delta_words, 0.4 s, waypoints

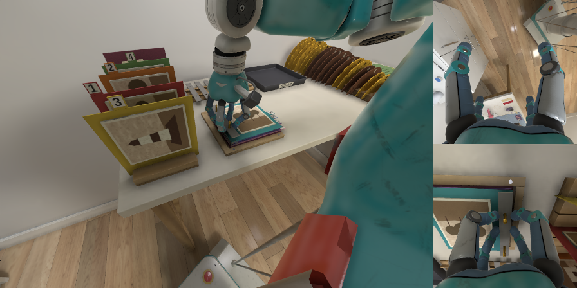R 25 227 294, 1 100 0, -93 1 36, 28, tips 0 -21 123, 22 0 122, 0 21 123, -21 0 122. L -519 -99 -222, 0 100 -1, 71 1 71, 126, tips 0 73 123, 73 0 123, 0 -73 123, -73 0 123. Base. Head -45 46. Camera 247, 0 72 70, 100 0 0

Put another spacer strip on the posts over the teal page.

R left 1 down 5 away 1 close 15t500502499i496499499m498495498r505499498 L down 1 tipaway 0 B500500500 E501500
